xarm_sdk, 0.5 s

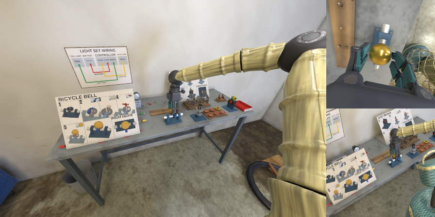R 763 -213 110, 0 0 -100, -100 -4 0, 65. Camera 138 -18 542, 82 -16 -55, -19 -98 0
arm.set_servo_cartesian([762.6, -213.4, 109.5, -179.8, 0.2, -87.9])
arm.set_gripper_position(494)

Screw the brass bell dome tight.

arm.set_servo_cartesian([762.5, -212.6, 109.3, -179.6, 0.1, -28.1])
